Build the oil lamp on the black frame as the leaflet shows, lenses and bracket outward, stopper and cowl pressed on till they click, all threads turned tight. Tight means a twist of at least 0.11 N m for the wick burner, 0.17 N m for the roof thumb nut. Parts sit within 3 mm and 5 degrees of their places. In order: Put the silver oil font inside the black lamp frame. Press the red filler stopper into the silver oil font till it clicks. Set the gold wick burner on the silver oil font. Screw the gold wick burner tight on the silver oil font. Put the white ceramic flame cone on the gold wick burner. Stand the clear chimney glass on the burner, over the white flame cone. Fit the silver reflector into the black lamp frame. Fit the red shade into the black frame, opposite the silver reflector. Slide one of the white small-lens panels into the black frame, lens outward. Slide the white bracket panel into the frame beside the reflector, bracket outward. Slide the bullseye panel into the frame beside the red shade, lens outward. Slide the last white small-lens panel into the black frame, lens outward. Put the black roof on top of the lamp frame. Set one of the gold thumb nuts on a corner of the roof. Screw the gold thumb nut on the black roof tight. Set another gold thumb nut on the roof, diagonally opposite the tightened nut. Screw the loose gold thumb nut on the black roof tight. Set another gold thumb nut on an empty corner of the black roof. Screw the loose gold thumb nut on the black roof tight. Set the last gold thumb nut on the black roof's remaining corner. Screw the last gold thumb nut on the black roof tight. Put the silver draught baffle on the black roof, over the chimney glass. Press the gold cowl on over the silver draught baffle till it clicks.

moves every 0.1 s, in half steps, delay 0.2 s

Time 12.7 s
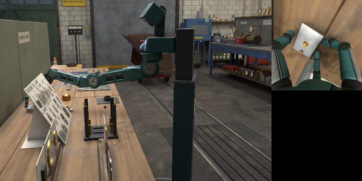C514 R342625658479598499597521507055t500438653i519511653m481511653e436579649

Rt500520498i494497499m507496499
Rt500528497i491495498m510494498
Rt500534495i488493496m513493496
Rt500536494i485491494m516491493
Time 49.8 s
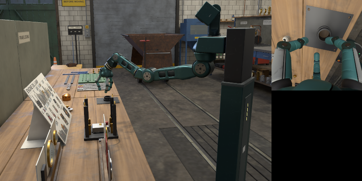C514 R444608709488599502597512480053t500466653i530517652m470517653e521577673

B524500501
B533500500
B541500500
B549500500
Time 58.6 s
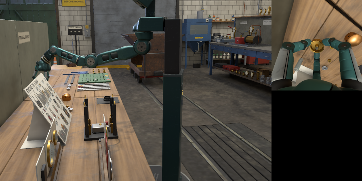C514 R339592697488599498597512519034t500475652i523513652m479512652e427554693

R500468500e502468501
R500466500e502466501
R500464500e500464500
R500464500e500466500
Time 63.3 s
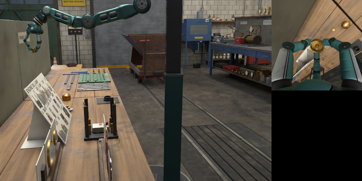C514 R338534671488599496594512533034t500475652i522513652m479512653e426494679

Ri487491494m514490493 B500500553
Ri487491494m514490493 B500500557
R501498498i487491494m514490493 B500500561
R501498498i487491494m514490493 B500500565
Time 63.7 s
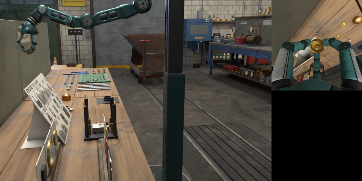C514 R341534645489599494588512545034t500475652i522513652m479512653e427494663

R501498498i487491494m514490493 B500500569
Ri488491494m514490493 B500500572
Ri488491494m514490493 B500500574
Ri488491494m514490493 B500500576
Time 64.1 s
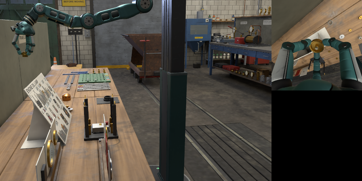C514 R354534602491599492576512564034t500475652i522513652m479512653e432494642

Ri488491494m514490493 B500500580
Ri488491494m514490493 B500500582
R503498499i488491494m514490493 B500500583
Ri488491494m514490493 B500500584
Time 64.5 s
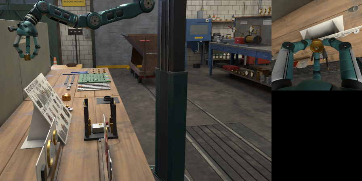C514 R374534567493599490560512579034t500475652i523513652m479512653e444494620

Ri488491494m514490493 B500500584
Ri488491494m513490493 B500500585
Ri488491494m513490493 B500500586
Ri488491494m513490493 B500500585
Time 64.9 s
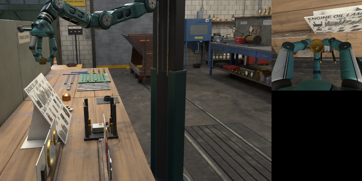C514 R407534531495599489538512592034t500475652i523513652m479512653e462494600

Ri488491495m513490494 B500500584
Ri488491495m513490494 B500500584
Ri488491495m513490494 B500500583
Ri487490494m513490493 B500500581
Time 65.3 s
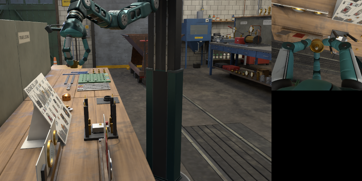C514 R449534505498599488513512598034t500475652i523513652m479512652e484494586

Ri487490494m513490493 B500500578
Ri487490494m513490493 B500500576
Ri487490494m513490494 B500500573
Ri487490494m513490494 B500500570
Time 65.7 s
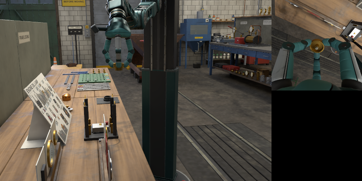C514 R494534491501599488489512599034t500475652i523513652m479512652e507494578

Ri487490494m513490494 B500500566
R497500501i487490494m513490493 B500500563
Ri487490494m513490493 B500500560
Ri487490494m513490493 B500500555
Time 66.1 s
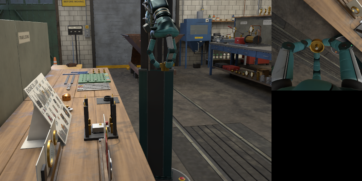C514 R534534488504599488469512594034t500475652i523513652m479512653e528494576

Ri487490494m513490494 B500500551
Ri487490494m513490494 B500500546
R498498499i487490494m513490494 B500500541
Ri487490494m513490494 B500500536
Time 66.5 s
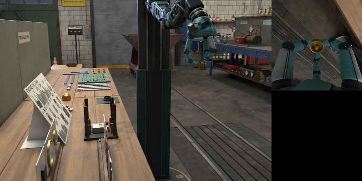C514 R565534492506599489453512588034t500475652i523513652m479512652e544494577

Ri487490494m513490493 B500500531
R497500501i487490494m513490493 B500500526
Ri487490494m513490493 B500500521
Ri487490494m513490494 B500500516
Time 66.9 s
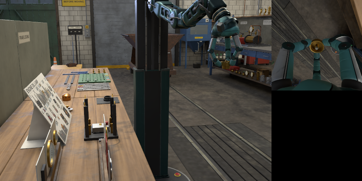C514 R586534497507599490444512582034t500475652i523513652m479512652e554494579

R496498498i487490494m513490494 B500500510
Ri487490494m513490494
R498500499i487490494m513490494 B507500501
Ri487490494m513490494 B522500500
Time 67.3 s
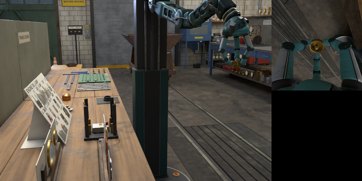C514 R591534499507599490441512580034t500475652i523513652m479512653e557494580

Ri488490494m513490493 B537500499
Ri488490494m513490493 B545500499
Ri487490494m513490493 B545500500
Ri487490494m513490494 B539500500
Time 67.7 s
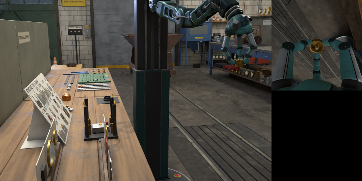C514 R594534486507599490441513580034t500475652i523513652m479512652e560494567

Ri487490494m513490494 B525500500
Ri487490494m513490494 B508500499
Ri488490494m513490494 B500500493
Ri488490494m513490494 B498500483
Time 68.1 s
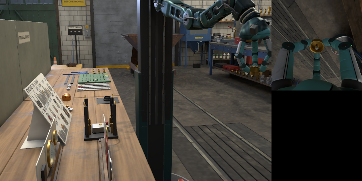C514 R598536471507599491441511580034t500475652i523513652m479512653e563494555

Ri488490494m513490494 B499500472
R498506490i488490494m513490494 B500500462
R498510486i488490494m513490493 B501500453
Ri488490494m513490493 B501500445
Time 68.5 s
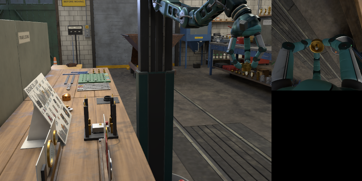C514 R583534471506599489447513584034t500475652i523513652m479512653e555494554

R497496503i488490494m513490494 B500500439
R496492509i487490494m513490494 B499500433
Ri487490494m513490494 B499500428
R497498501i488490494m513490494 B500500424
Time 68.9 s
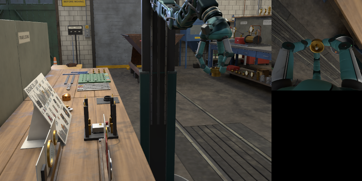C514 R553535464505599489461512591034t500475652i523513652m479512653e536494551

Ri488490494m513490494 B501500422
Ri488490494m513490494 B500500421
Ri488490494m513490494 B500500421
Ri488490494m513490494 B500500422
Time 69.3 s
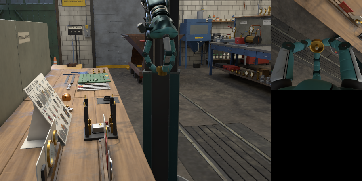C514 R508534465502599488483512598034t500475652i523513652m479512653e512494554

Ri488490494m513490494 B500500424
Ri488490494m513490494 B500500429
Ri488490494m513490493 B500500435
R503502497i488490494m513490493 B500500442
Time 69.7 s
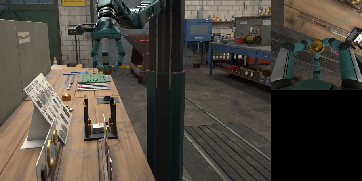C514 R460534479499599488509512599034t500475652i523513652m479512653e489494561

Ri488490494m513490494 B500500448
Ri488490494m513490494 B500500457
R502498501i488490494m513490494 B500500466
Ri488490494m513490494 B500500476
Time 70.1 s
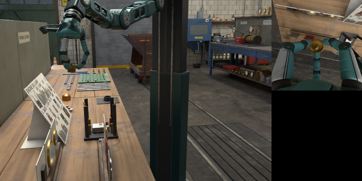C514 R435534491497599488524512596034t500475652i523513652m479512653e475494570

Ri488490494m513490494 B500500486
R504500495i488490494m513490494
Ri488490494m513490494
Ri488490494m513490494
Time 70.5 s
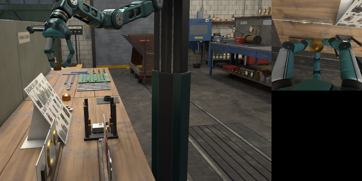C514 R425534498496599488530512595034t500475652i523513652m479512653e471494572

Ri488490494m513490493
Ri488490494m513490493
Ri488490494m513490494
Ri488490494m513490494
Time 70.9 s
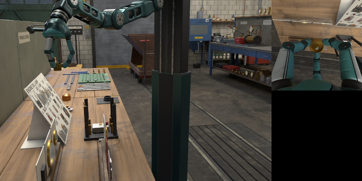C514 R426534497496599488530512595034t500475652i523513652m479512653e471494572

Ri488490494m513490494
Ri488490494m513490494
Ri488490494m513490494
R506502501500490500500i488490494m513490494
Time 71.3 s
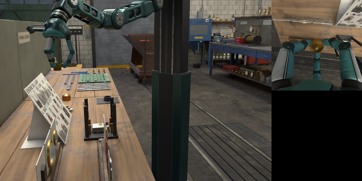C514 R426534497496599488530512595034t500475652i523513652m479512653e471494572

R528510501502462505500i488490494m513490494
R549518502505436509500i488490494m513490493
R560524503504420511500t500514494i486489493m515489492
R559526505504412511500t500515493i484488491m517487491
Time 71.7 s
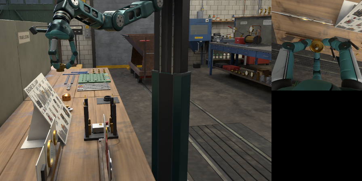C514 R432537497496599489503511599034t500475652i523513652m479512653e473497573

R555526509507408510500t500517492i482487490m519486490
R548524515507408510500i482486490m519486490
R539524520507410510500i482487491m519486490
R530526522506410511500i482487490m519486490
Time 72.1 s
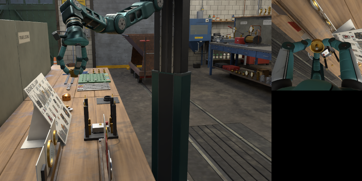C514 R445543500494599490433503574033t500476652i522513652m479512652e474498572

R514526517501412518500i482487490m519486490
R500526511493414525500i482487490m519486490
R487524505491416531500i482487490m519486490
R477524503493416536500i482487490m519486490
